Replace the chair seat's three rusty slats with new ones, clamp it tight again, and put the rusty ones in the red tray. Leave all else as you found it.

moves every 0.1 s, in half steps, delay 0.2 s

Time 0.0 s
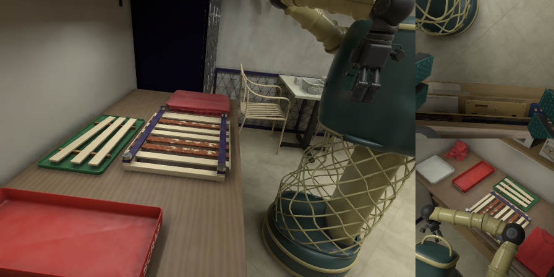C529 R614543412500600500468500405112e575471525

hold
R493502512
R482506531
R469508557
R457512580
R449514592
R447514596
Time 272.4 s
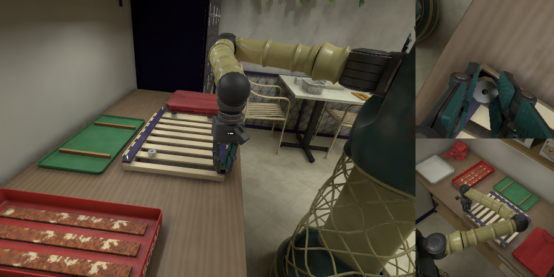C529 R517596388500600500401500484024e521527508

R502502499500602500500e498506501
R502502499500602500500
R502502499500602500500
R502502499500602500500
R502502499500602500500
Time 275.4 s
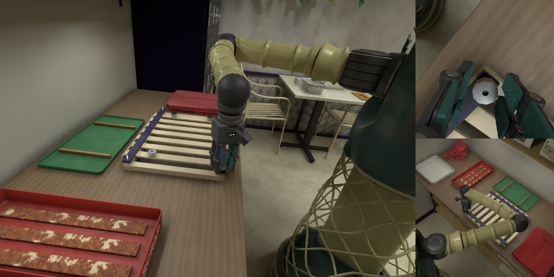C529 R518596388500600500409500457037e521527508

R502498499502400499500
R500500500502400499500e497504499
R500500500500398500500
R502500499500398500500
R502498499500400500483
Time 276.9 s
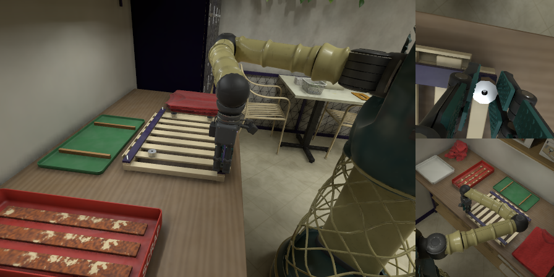C529 R518596388500600500461500408023e521527508

R502498499501602502500
R502498499500602500500
R502498499500602500500
R502498499500602500500
R502498499500602500500
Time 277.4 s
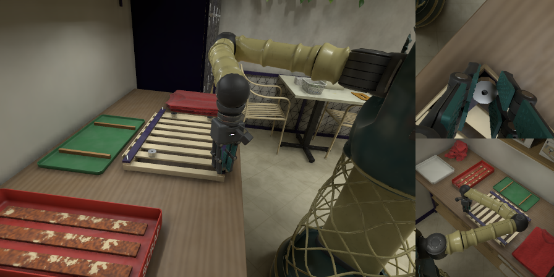C529 R517596388500600500402500478023e521526508

R503498501501602502500
R503498501501600502500
R502498499501600502500
R502498499500602500500
R502498499500602500500
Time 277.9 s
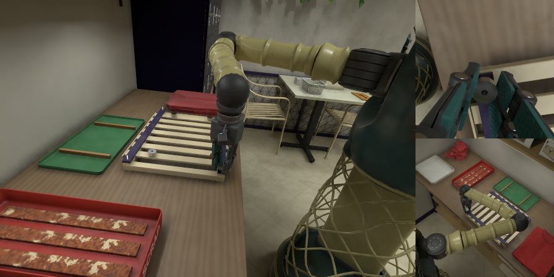C529 R517596388500600500419500559023e521525508

R502498499501602502500
R502498499501602502500
R502498499501602502500
R502498499500602500500
R502498499500602500500
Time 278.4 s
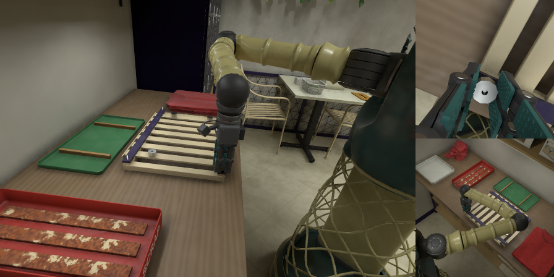C529 R517596388500600500501500600023e521525508

R502498499501602502500
R502498499501580502515
R502498499500540500513
hold
hold
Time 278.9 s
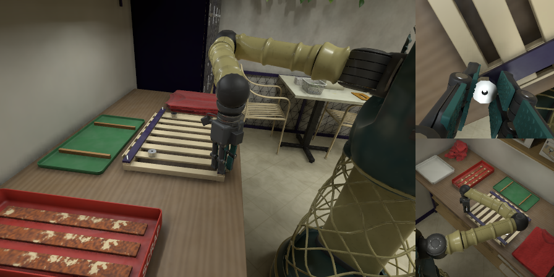C529 R517596388500600501579500562023e521524507

hold
hold
hold
R502498499500458500500
R502498499500416500500
R502498499500400500500
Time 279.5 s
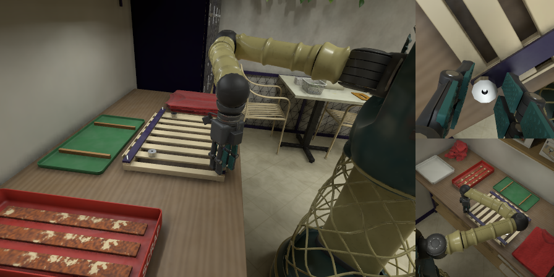C529 R518596388500600500574500567036e521524507

R502498499500398500500
R502498499500398500500
R500500500500398500500
R500500500500400500500e500508500
R502498499500400500500
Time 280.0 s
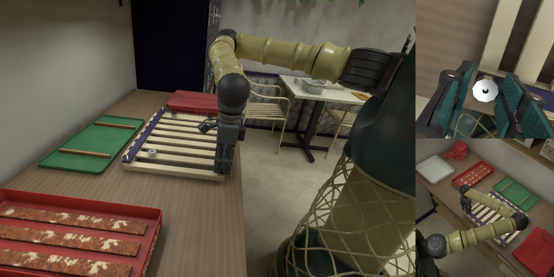C529 R518596388500600500489500599036e521523507

R503498501500398500500
R502498499500398500500
R502500499502398499500
R500500500502398499500
R500498500499398498500
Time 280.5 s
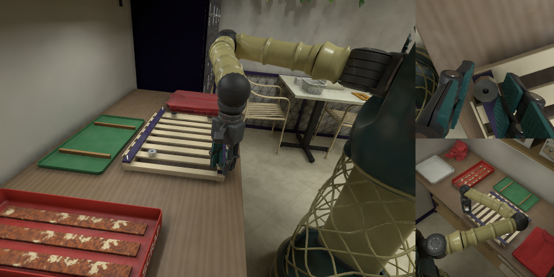C529 R518596388500600500413499549036e521523507

R502498499499400498500
R502500499500398500500
R502500499500398500500e500506500
R500498500500398500500
R500498500500400500500
